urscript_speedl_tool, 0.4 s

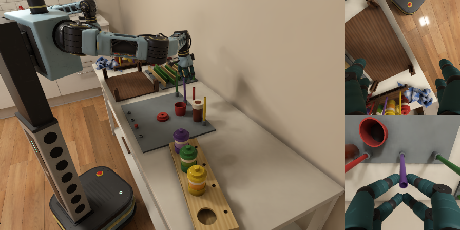R 56 537 1159, 13 99 6, -41 0 91, 7, tips 19 -10 131, 19 13 131, -19 6 130, -19 -6 130. L -468 410 1404, 0 100 5, -100 0 8, 112, tips 19 66 131, 19 -66 131, -19 -66 131, -19 66 131. Base. Camera 707, -3 55 83, 100 5 0

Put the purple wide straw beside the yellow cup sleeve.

speedl(in_tool([-0.011, -0.001, -0.071, 0.00, 0.00, 0.00]), a=5) # right
rq_move(255) # right
set_thumb([0.000, 0.000, 0.000]) # right
set_index([0.000, 0.000, 0.000]) # right
set_middle([0.000, -0.002, -0.002]) # right
set_ring([0.000, 0.000, 0.000]) # right
speedl(in_tool([0.000, 0.000, 0.000, 0.00, 0.00, 0.00]), a=5) # left
rq_move(0) # left
set_thumb([0.000, 0.000, 0.000]) # left
set_index([0.000, 0.000, 0.000]) # left
set_middle([0.000, 0.000, 0.000]) # left
set_ring([0.000, 0.000, 0.000]) # left
set_base([0.000, 0.000, 0.000])
